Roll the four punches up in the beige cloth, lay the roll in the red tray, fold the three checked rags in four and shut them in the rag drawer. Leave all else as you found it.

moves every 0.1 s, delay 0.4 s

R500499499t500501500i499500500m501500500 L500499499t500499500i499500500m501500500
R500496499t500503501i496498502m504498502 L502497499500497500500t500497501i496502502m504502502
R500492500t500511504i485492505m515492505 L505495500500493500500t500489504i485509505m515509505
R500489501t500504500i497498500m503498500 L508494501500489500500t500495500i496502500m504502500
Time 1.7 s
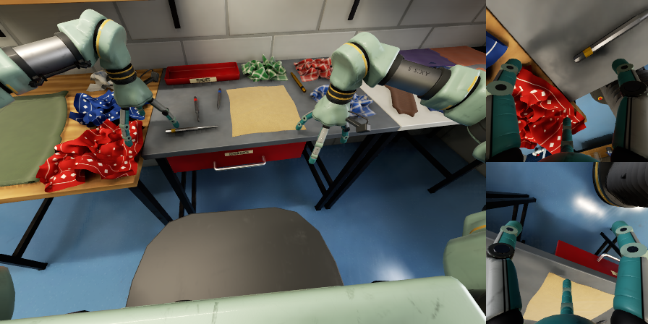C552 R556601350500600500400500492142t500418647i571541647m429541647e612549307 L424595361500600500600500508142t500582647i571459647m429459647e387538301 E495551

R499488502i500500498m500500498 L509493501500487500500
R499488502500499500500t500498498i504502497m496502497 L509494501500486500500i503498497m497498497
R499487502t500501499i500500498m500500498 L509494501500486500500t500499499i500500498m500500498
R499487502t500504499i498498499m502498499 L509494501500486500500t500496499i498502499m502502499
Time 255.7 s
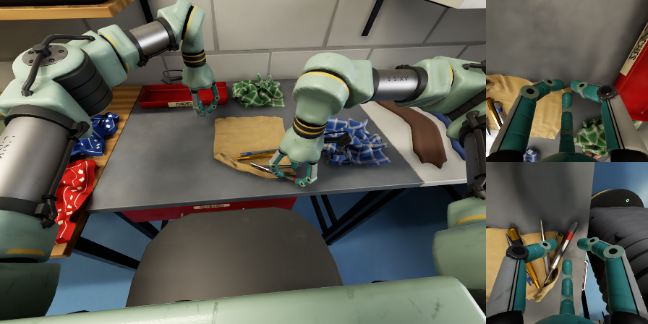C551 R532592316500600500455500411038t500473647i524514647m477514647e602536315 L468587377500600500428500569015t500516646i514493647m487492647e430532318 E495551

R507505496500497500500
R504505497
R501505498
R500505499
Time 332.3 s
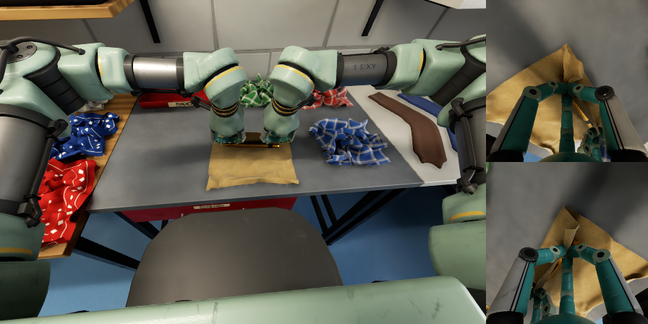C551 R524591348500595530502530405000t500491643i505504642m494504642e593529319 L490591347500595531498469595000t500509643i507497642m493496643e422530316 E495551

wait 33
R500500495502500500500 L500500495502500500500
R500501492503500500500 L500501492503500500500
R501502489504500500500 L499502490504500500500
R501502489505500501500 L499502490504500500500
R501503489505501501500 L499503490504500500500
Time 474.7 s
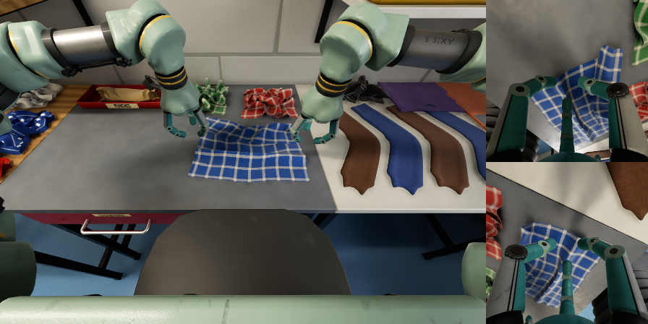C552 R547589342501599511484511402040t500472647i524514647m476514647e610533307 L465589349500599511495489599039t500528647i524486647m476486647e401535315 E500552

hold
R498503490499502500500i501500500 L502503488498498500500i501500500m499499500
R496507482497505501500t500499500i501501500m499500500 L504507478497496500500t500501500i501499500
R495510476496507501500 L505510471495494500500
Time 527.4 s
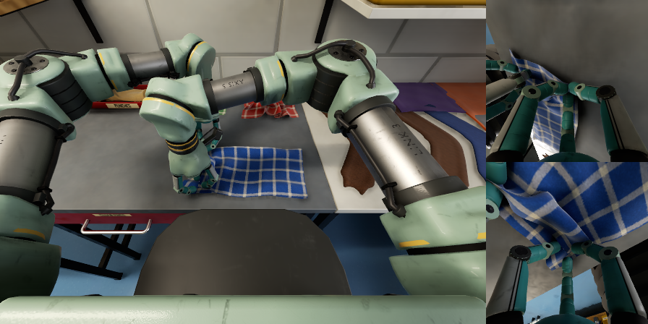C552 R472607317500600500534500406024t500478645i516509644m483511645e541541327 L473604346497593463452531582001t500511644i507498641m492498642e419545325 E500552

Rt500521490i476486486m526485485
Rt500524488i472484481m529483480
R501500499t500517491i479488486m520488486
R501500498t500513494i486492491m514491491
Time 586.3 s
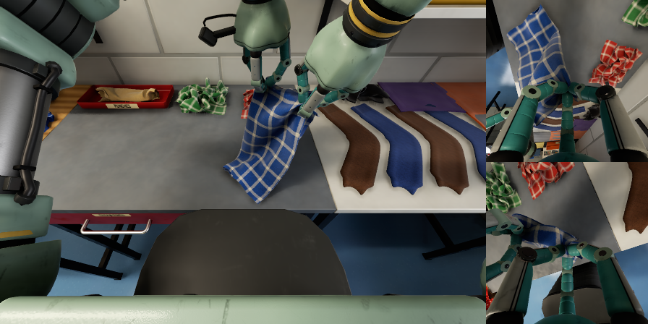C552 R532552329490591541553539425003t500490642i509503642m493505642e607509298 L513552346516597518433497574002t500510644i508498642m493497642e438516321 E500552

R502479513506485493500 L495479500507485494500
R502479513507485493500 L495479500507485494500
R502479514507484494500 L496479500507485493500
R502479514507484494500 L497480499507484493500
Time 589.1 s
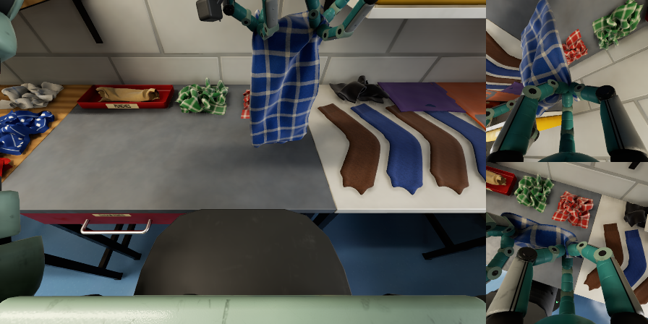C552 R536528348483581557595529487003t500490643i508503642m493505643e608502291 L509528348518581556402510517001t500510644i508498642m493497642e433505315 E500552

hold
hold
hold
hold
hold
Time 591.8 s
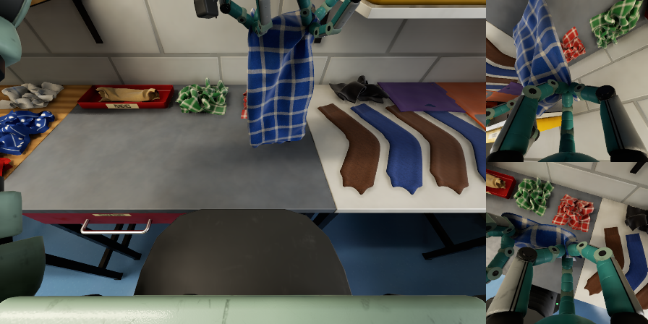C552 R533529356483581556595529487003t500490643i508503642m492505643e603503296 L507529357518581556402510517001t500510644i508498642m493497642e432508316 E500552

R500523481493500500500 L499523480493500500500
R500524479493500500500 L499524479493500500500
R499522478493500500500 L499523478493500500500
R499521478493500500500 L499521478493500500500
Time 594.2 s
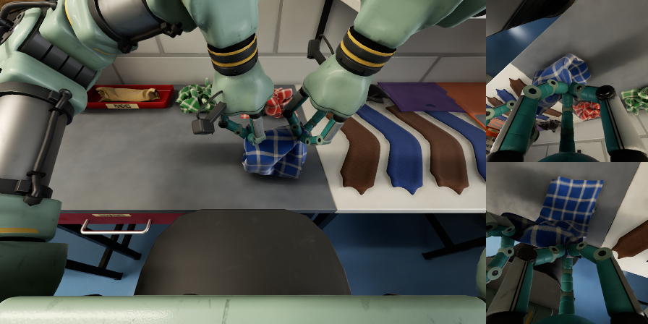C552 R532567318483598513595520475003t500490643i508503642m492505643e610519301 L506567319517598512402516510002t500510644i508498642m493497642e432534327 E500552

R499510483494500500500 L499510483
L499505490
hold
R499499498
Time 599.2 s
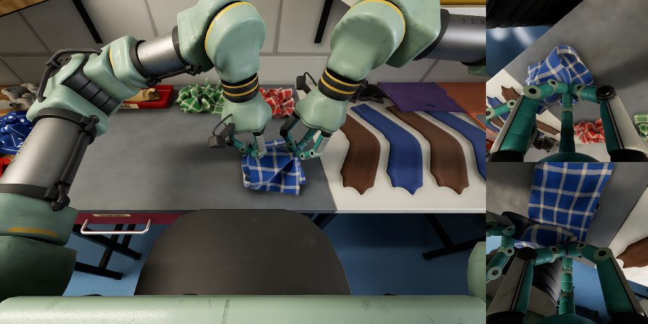C552 R534584326482598500596517477003t500490643i508503642m492505643e611530306 L508584325518598500402518505002t500510644i508498642m493497642e431548329 E500552

R500518518 L500518517
R500517518501499500500 L499517517
R500518517 L499517517500499500500
R499517518 L499517518
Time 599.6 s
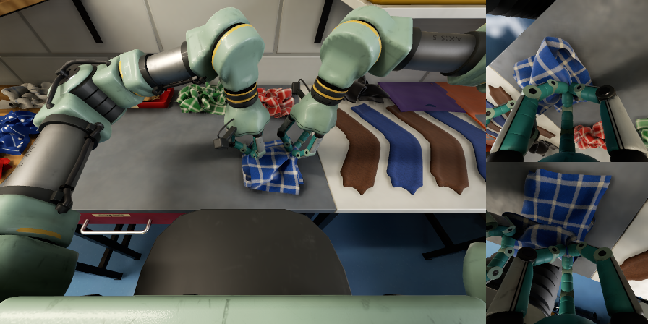C552 R534590332482598499596517478003t500490643i508503642m492505643e610534308 L508590331518598500402518503002t500510644i508498642m493497642e431552329 E500552

R499518518500499499500 L499518518
R499517518 L499518518
R499517517 L499517516
R499512512 L499512511
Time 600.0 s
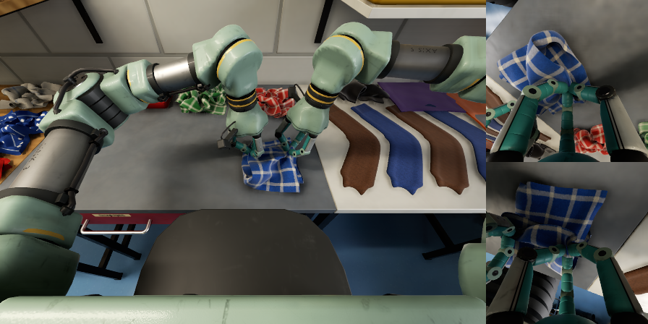C552 R534597338482598499596517479003t500490643i508503642m492505643e608537310 L508596337517598501402517502002t500510644i508498642m493497642e430556329 E500552

L499506505501499500500
hold
hold
hold
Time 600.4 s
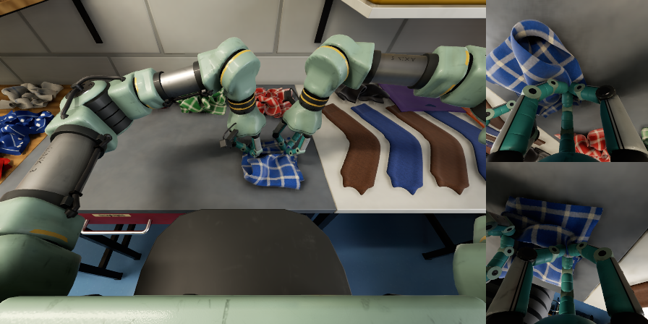C552 R534603344483599498596516479003t500490643i508503642m492505643e606540312 L508603343517598500402517502002t500510644i508498642m493497642e431559329 E500552

hold
R498499502501498498500 L499499501499499498500
R498500506501497496500 L498499502499498496500
R497501509501496494500 L498499503499497495500
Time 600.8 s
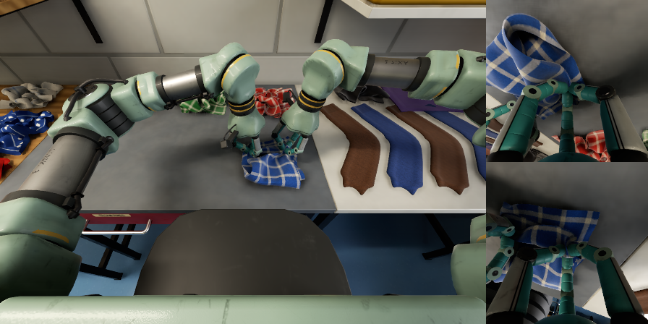C552 R534604345483599499596516479003t500490643i508503642m492505643e606541312 L508604343517599501401517501002t500510644i508498642m493497642e431559328 E500552

R497501510501496493500 L497500503500497494500
R496501509501496492500 L498500503500497494500
R497501509501496492500 L498500503500497494500
R497502509501496492500 L498500503500497495500
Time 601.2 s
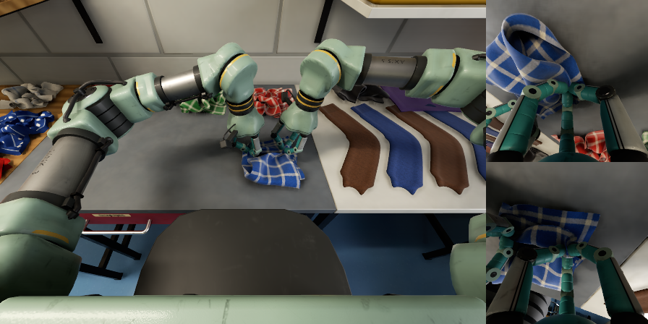C552 R534604347486599499597513482003t500490643i508503642m492505643e603540314 L508604344520598501402520500002t500510644i508498642m493497642e429561328 E500552

R497502509501496493500 L498500503499497495500
R498501506501497495500 L498500502
hold
hold
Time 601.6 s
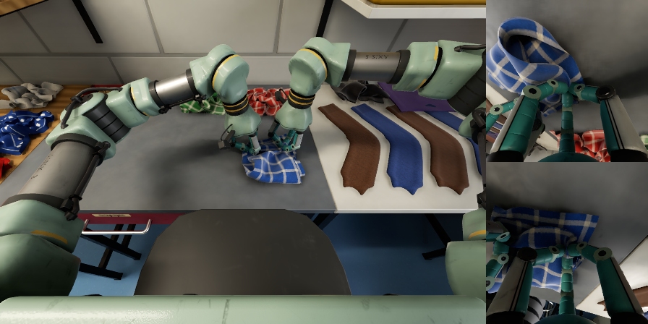C552 R533605350495600499599505487003t500490643i508503642m492505643e597537317 L508604346526596501404526496002t500510644i508498642m493497642e426564327 E500552

R500500500
hold
hold
Rt500517490i477488484m523486482
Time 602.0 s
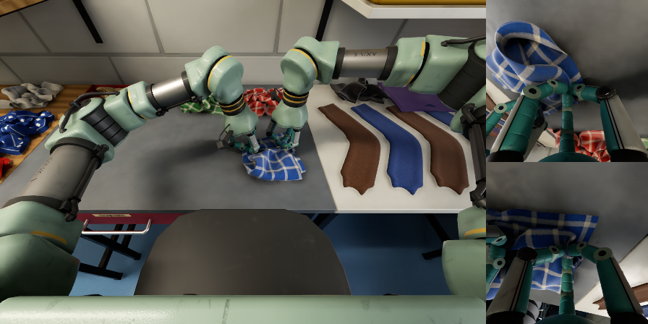C552 R533605352499600500599501489003t500490643i508503642m492505643e594536318 L508604346529596501405529494002t500510644i508498642m493497642e425566327 E500552

Rt500508497i488495494m512493493
Rt500495502i503504502m496502501
Rt500491503i509507504m491505503
Rt500490503i510507504m489506503
Ri508505503m491505503
R500499499t500495501i505503501m494503501
Rm495503501
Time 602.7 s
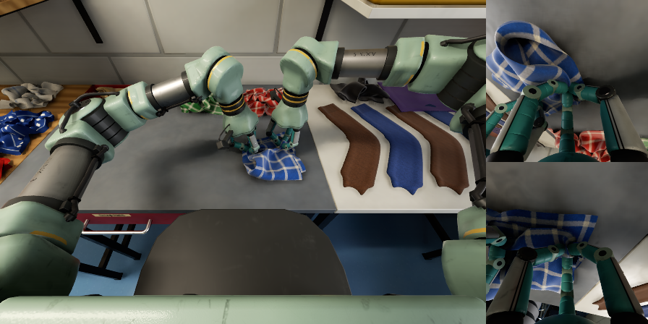C552 R533606352499600500599501489010t500485645i511506644m489506644e594536318 L507605346529596501405529494002t500510644i508498642m493497642e425566327 E500552

R500500500
Rm496502501
Rt500497500i502501500m494503501
Rm494504501
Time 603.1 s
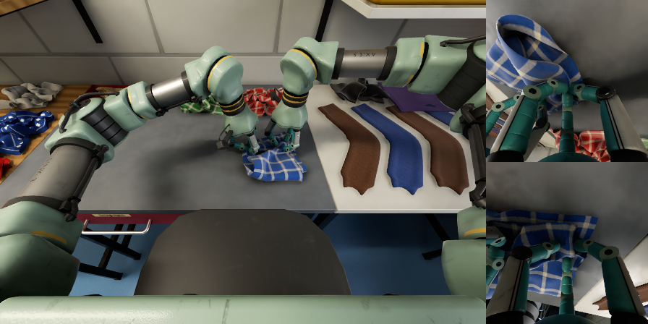C552 R533606352499600500599501489028t500478647i519511647m482511646e594536318 L507604346529596501405529494002t500510644i508498642m493497642e425566327 E500552

R500500499t500497500i502501500
Rt500498500m495503501
Rt500495500i503502500m494504501
Rm494504501
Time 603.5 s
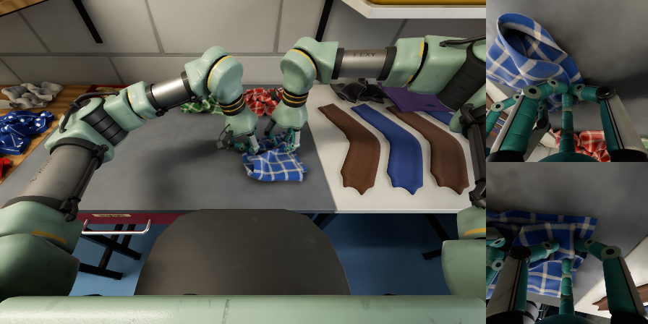C552 R533606352499600500599501489032t500476646i520512647m479512646e594536318 L507604346529596501405529494002t500510644i508498642m493497642e425566327 E500552

Rt500493500i504503500m491506501
R500500500
Rt500493500i505503500m490506501
Ri504502500m492505501
R500499499i505502500m491506501
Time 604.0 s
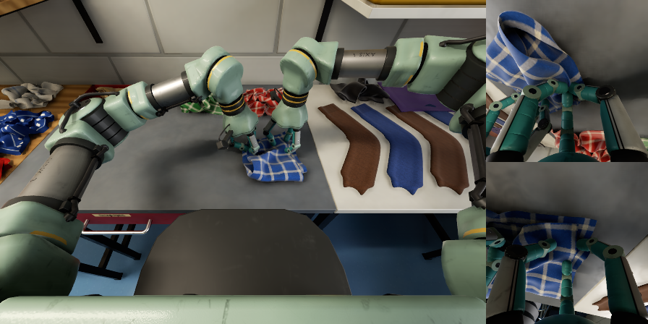C552 R533606352499600500599501489040t500471646i523513646m475514646e594536318 L507605346529596501405529494002t500510644i508498642m493497642e425566327 E500552

R500500499
Rt500497500i504502500m491506501
R500500500t500498500i503502500
Rt500499500
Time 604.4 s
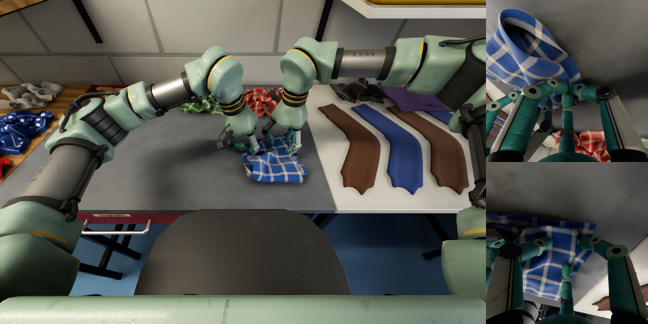C552 R533606353499600500599501489053t500464646i528516646m469518646e594536318 L507605346529596501405529494002t500510644i508498642m493497642e425566327 E500552

Ri499499499m497502500
Rt500505499i493496498m506497499
Rt500510498i487492496m514492497
Rt500513497i483490495m519490496
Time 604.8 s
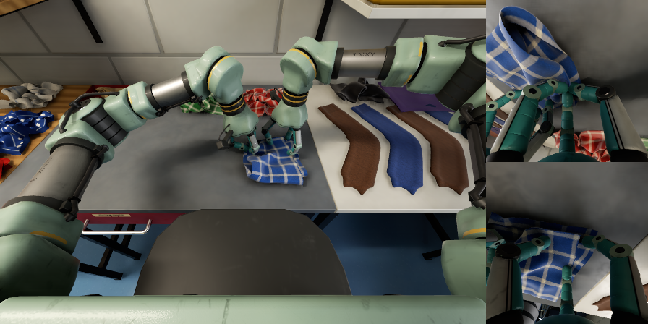C552 R533606353499600500599501489062t500462646i532518647m464521646e594536318 L507605346529596501405529494002t500510644i508498642m493497642e425566327 E500552

R499499499t500509498i489494497m513493497
Rt500504500i496498500m505497500
Ri501501502
Rt500499502i502502503m498501502
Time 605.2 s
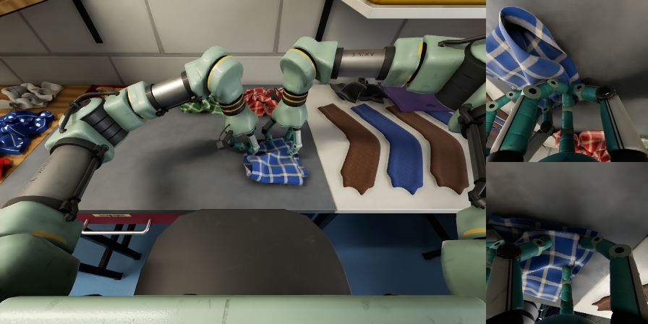C552 R533606353499600500599501489046t500469645i524513644m471517645e594536318 L507604346529596501405529494002t500510644i508498642m493497642e425566327 E500552

R501495499500500501500t500498501i503502502m497502501
R502490499499501504500t500495502i507504502m494503502 L500499499500500502500
R504485498499501507500t500491501i511506502m492505502 L501499499500500504500
R505482498499502509500t500491501i512507502m492505502 L501499499501500505500
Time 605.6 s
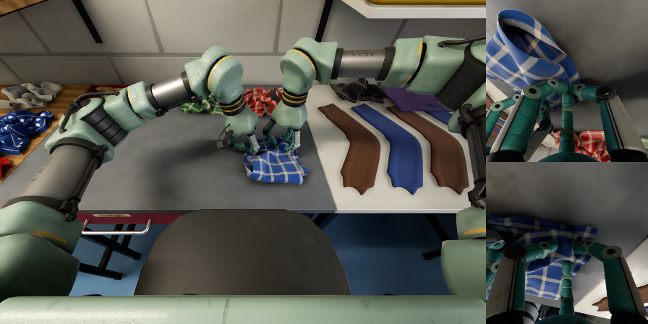C552 R533606353499600500599501489030t500475644i517510643m479512644e594536318 L507605346529596501405529494002t500510644i508498642m493497642e425566327 E500552

R506481497499503509500 L501499499501500506500
R507482496500504508500i504502500 L500499499500500506500
R507483496500504508500m499500500 L500499499500500507500
R507485495500505507500 L501499499500500507500
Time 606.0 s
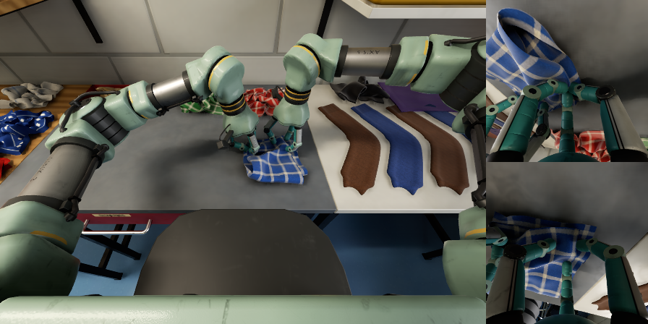C552 R534603353495600499599505488046t500468646i525515646m473516646e597536316 L508605346527596501404527494002t500510644i508498642m493497642e427564327 E500552

R508485495501506506500t500502499i497498499m503498499 L501499499500500507500
R508486493502508505500t500505499i493496498m508496498 L500499499500499508500
R509487491504510505500t500501500i498499500m503499500 L500500499500500508500
R509488489505512504500t500506499i492496498m508495498 L500500499500500509500
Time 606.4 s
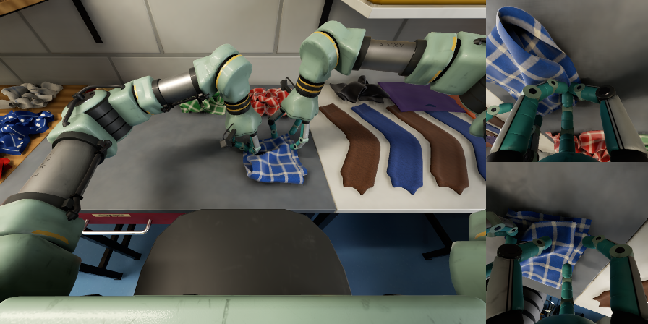C552 R535598352485599499598515484056t500464646i531518646m469518647e604536313 L507605346520598501402520495002t500510644i508498642m493497642e430561328 E500552

R510488488506514504500t500500501i502501501m498501501 L500501500499500509500
R510488487507516503500 L501501500499500509500
R509490488506515502500 L500501500499500508500
R506494492504510501500 L500500499
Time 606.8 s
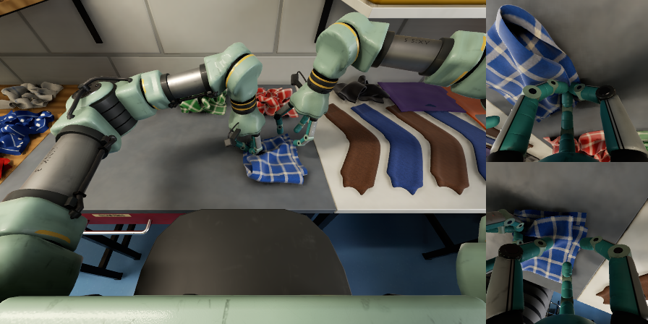C552 R538594350479598504595521476047t500467646i527516646m473516646e610536308 L508605346511599501401511494002t500510644i508498642m493497642e434557329 E500552

hold
hold
hold
hold
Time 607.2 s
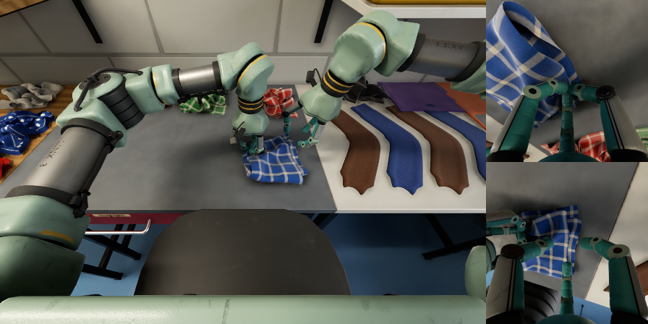C552 R541590347478596514589526462049t500467647i528516646m472516646e616536303 L508606347501600500400501494002t500510644i508498642m493497642e439554330 E500552

hold
Lt500484490i480509486m519510486
Lt500497498i494500498m504502498
L499500499t500507503i506493504m492495504
Lt500509503i509492504m490493505
Lt500510503i510492504m489493505
L499500499t500505501i506496502
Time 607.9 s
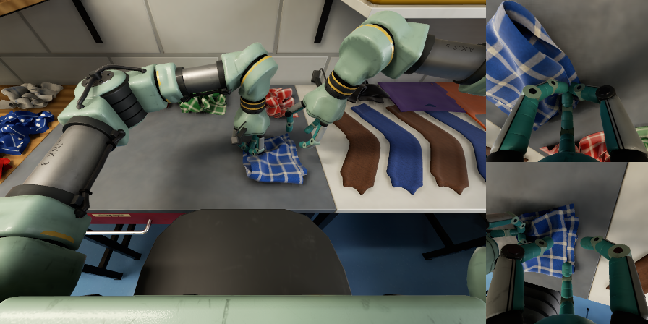C552 R542590346478596516588527460049t500467647i528516646m472516647e616536303 L508606347500600500400500494002t500511644i509498643m493497642e440553330 E500552

Lt500501500i504497501
Lt500502500i505497501m492495502
L499500500i505497501m491495502
Li505497501m490494502
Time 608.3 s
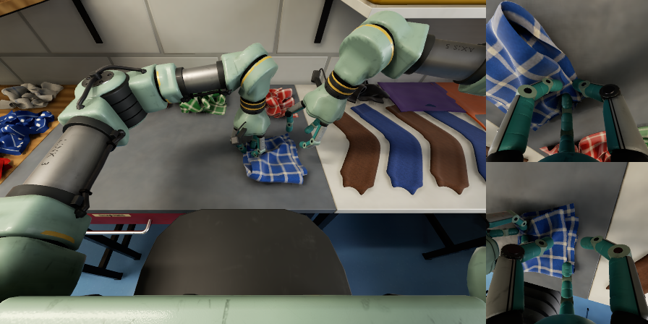C552 R542590346478596516588527460049t500467647i528516646m472516647e616536303 L507606347500600500400500494021t500520647i516491646m486492646e440553330 E500552

hold
Lt500502500i506497501m490495502
Li506497501m490495502
L499500500t500504500i507496501m489495502
Li507496501m489495502
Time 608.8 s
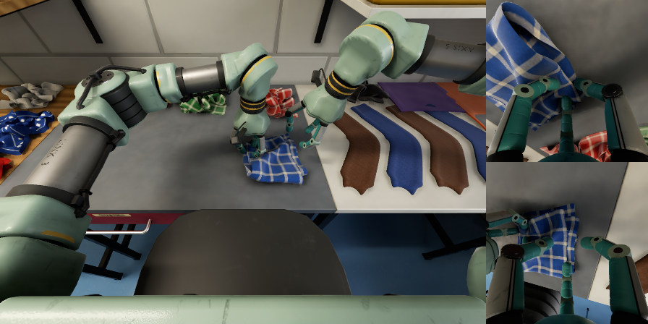C552 R542590346478596516588527460049t500467647i528516646m472516647e616536303 L508606347500600500400500494028t500522647i519489646m482489646e440553330 E500552

L500500501
Lm492497502
Lt500503499i505498500m491497501
L499500500t500503500m492497502
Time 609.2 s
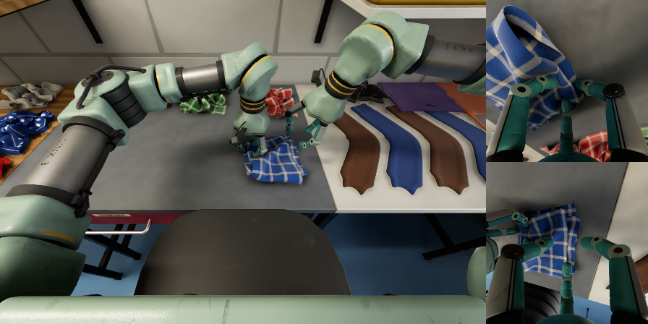C552 R542590346478596516588527460049t500467647i528516646m472516647e616536303 L507606347500600500400500494037t500525647i523486647m477486646e440553330 E500552

Lt500504500i506498500m490497501
Lt500504500i506498500m491497501
Lt500505500i506498500m490496501
L499500500i505498500
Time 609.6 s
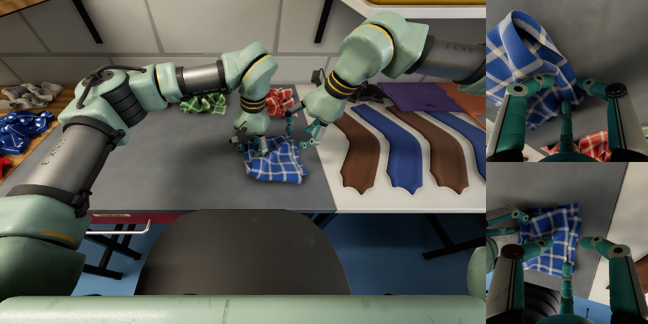C552 R542590346478596516588527460049t500467647i528516646m472516647e616536303 L508606347500600500400500494044t500528646i527484647m473484646e440553330 E500552

hold
Li502499500
Li500499500m496499501
Li499500500m497499501
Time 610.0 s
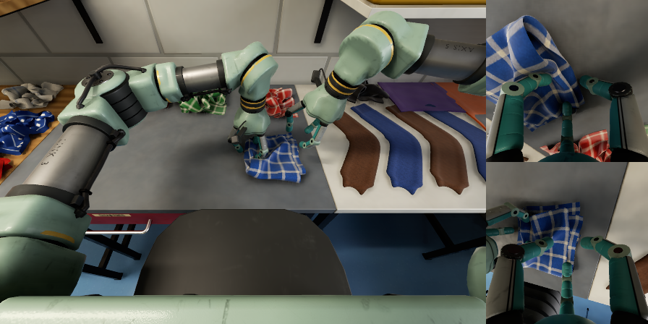C552 R542590346478596516588527460049t500467647i528516646m472516647e616536303 L508606347500600500400500494056t500533647i532482646m467482647e440553330 E500552

Lm498499501
Li498501501m499500501
hold
Li497501500m500500501
Li497501500
Li497501500m501501500
L497494500i498501500m501501500
L494486500499501500500m502501500
L491480501499503500500
L490477501500504500500m503501500
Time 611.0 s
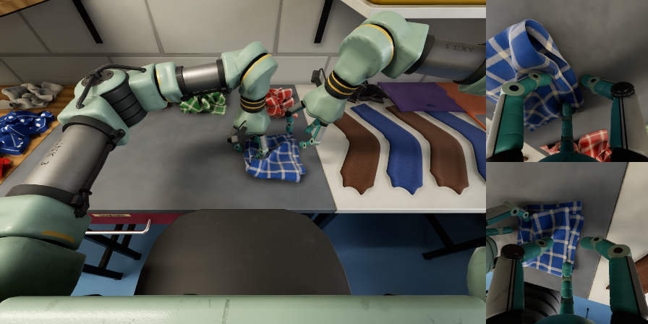C552 R542590346478596516588527460049t500467647i528516646m472516647e616536303 L508605347500600501400500494056t500534647i531482647m467481647e440553330 E500552

R499498498 L489478502500505501500m502501499
L488480503500506501500t500499500m502501499
L488482506501508501500
L487483508502510500500t500498500i498501500m502501500
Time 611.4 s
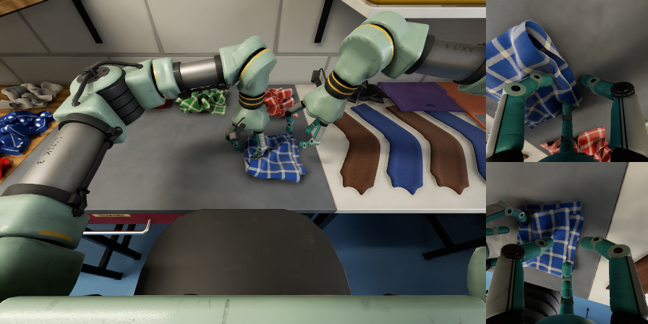C552 R542590346478596516588527460049t500467647i528516646m472516647e616536303 L506602348500600500400500496053t500534647i529483647m469482647e438549329 E500552

L486484510504512500500t500497499i495503498m504502499
L485485512505514500500t500498500i498501500m501500500
L484486514506516501500t500496499i495503499m504502499
L484487516506518501500t500500501i500500501m500500501
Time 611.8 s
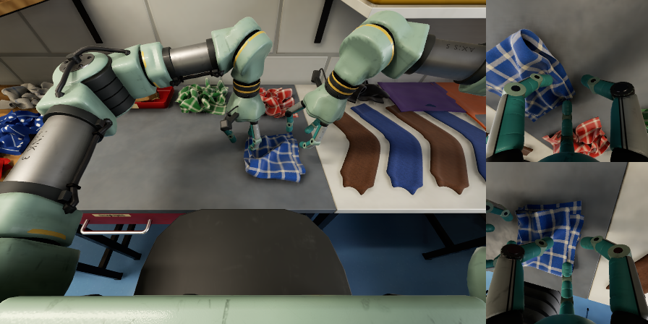C552 R542590346478596516588527460049t500467647i528516646m472516647e616536303 L503596349499600500400499504051t500534647i529483647m471483646e436544329 E500552

L483488518507520501500t500497499i496502499m504502499
L483489519507521501500t500500501i501499500m499500500
L486493514506516501500m499500500
L491495508
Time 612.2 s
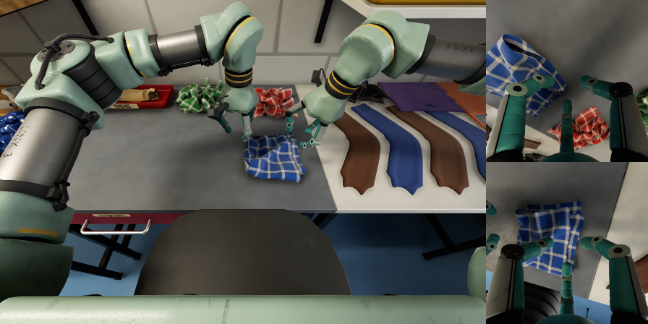C552 R542590346478596516588527460049t500467647i528516646m472516647e616536302 L498591354499600506402498520043t500530646i525485646m474485646e432540328 E500552

hold
hold
hold
R499499504504506499500 L500499501501503500500
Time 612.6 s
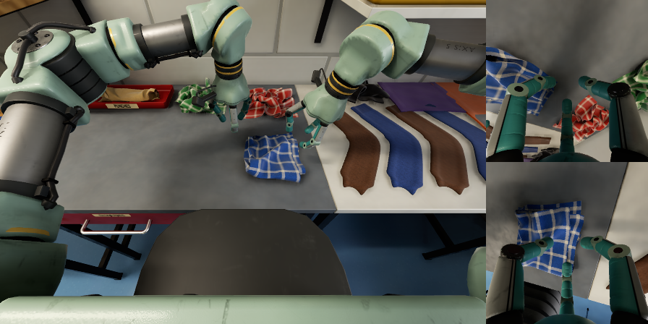C552 R542590346478596516588527460049t500467647i528516646m472516647e616536302 L493588360500599513408495539043t500530647i525485646m474485646e428537326 E500552

R499499509507513498500 L501499503502506500500
R499499513509518497500 L502500505502509500500
R499498514509520497500t500501500m501500500 L503500506502510500500
R500498515509521498500i499500500 L504500507502510500500
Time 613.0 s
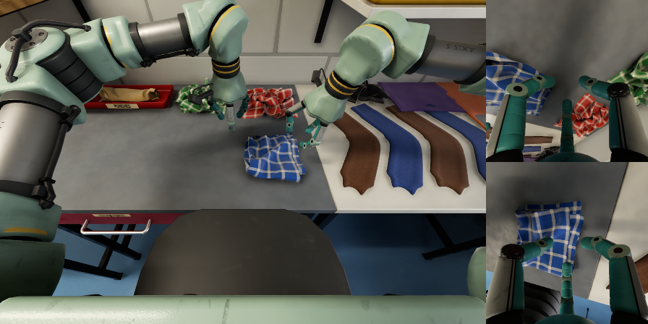C552 R542590347478596517587527459049t500467647i528516646m472516647e616536303 L493588360500599514409495541044t500530647i526485646m474485646e428537326 E500552

R500499516509521498500i501500500 L504500508503511500500
R500499517509520498500i499499500 L504500509503511501500
R499499518508520498500i501500500 L504501510503512501500
R499499518507520499500t500504499i496498499m504497499 L504501511503512501500
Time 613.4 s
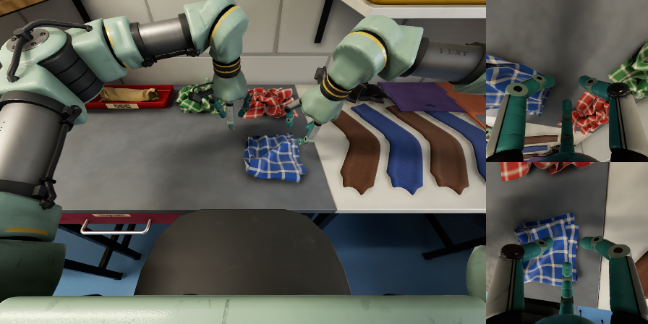C552 R542590352486594530578529444048t500468647i528516646m472516646e614535304 L494588363502599516414494551044t500530647i526485646m474485646e428537327 E500552

R500499518506520500500t500501500i499499500m500499500 L504501511503512501500
R500499519506520500500t500503499i496498499m504497499 L504501512503512501500
R500499519505520500500t500499501i501501501m499500501 L504501512503513501500
R500499520504520501500i500500501 L505501512503513501500
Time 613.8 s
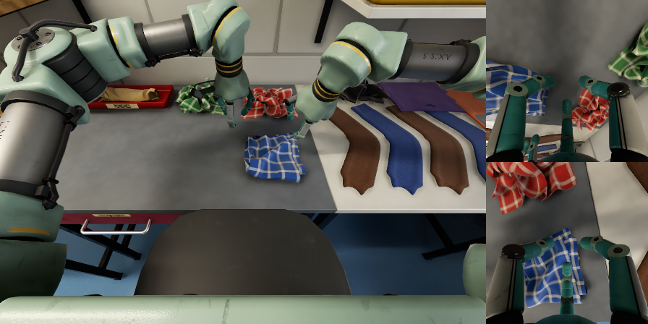C552 R543590358496591540564534431047t500469646i528516646m473516646e610534307 L496589366503598519421491561044t500530647i526485646m474485646e430537327 E500552

R500499520503519501500t500499500m500501500 L505502512503514501500
R500499521502519502500m500501500 L505502513503514502500
R501499522502519503500t500501500i499500500 L505502514503514502500m501500500
R501501522502519503500 L505503515503514502500
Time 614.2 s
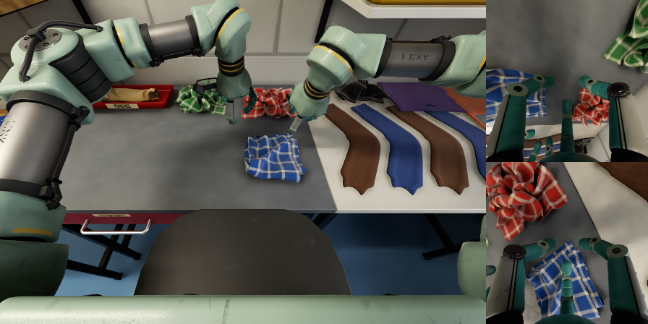C552 R543590365505589545546538420044t500470647i526515646m474514647e605534311 L497590371505598521431488571044t500530647i526485646m474485646e432537327 E500552

R502502523502520504500t500499500m500499500 L505504516504515501500i500501500
R502504523501520504500t500501500i499499500 L506505517504516502500
R502506524501520504500 L506506518504516502500
R502508524501520504500t500505499i495497498m505497498 L507507519504517503500
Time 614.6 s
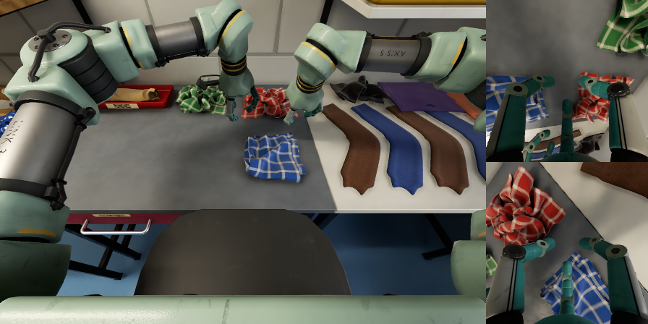C552 R544591372512588545527541413044t500470647i526515647m475515647e600534314 L499591375506597523444484581044t500530647i526485646m474485646e434538328 E500552

R503509525501520505500t500501500i499500500m501500500 L506509520504518503500t500498499
R504510526501521506500t500503499i496497499m504498499 L507510521505519503500t500499499i499500500
R504510525501520506500t500499501i501501501m499501501 L506509521505518503500t500499500
R503506518501514504500 L504506515504513502500
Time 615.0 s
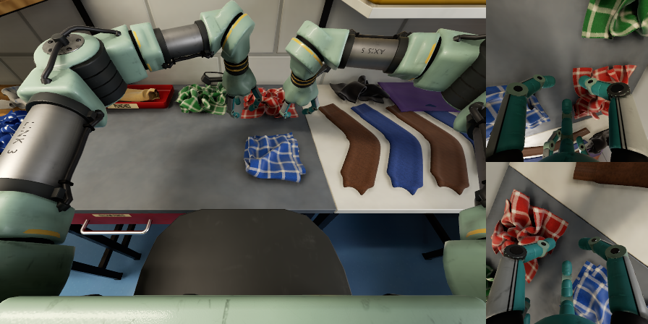C552 R545593380518589542505542409040t500472646i524514646m475514646e594537318 L502593382508596526460480589043t500530647i526485646m475485646e438539328 E500552

hold
hold
Ri501500500 L500499499
hold
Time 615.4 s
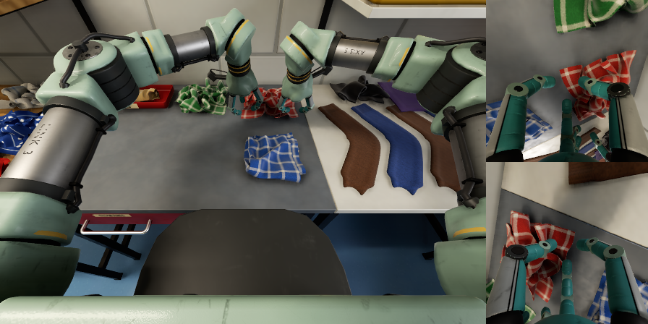C552 R547596388522590538482542411038t500472647i523514646m477513646e589540321 L504596389511595528479475594042t500529647i525486646m475485646e442542329 E500552

R500499499
R500502501499500500500 L500501500499500500500t500497499i498501500m502501500
R501506503497501501500 L500505501498499500500t500494498i494504498m506504498
R502510506494501502500m499501500 L501508502497499501500t500498500i499501500m501501500
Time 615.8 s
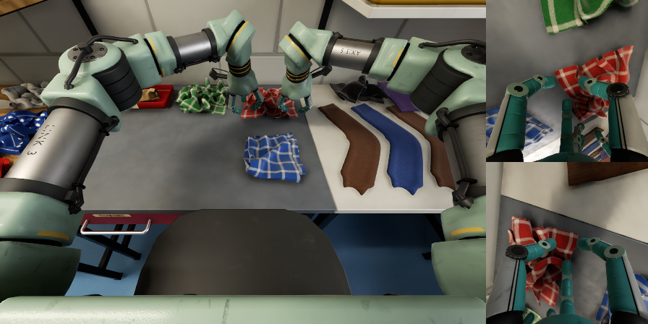C552 R547597389522590538480543412040t500472647i524514647m476514646e588541321 L504597389511595529481474595042t500529647i525486646m475485646e442542329 E500552

R502512507493501503500 L501510502496499501500t500495499i494503498m506504498
R502511507492500503500 L502510503495500502500t500501501i500500501m500500501
R502510506492500503500 L501509503495500502500t500502500i502499501m499499501
R502508506492500504500 L501508502495500502500t500503501
R502507505491501504500 L500507501495500502500i502499501
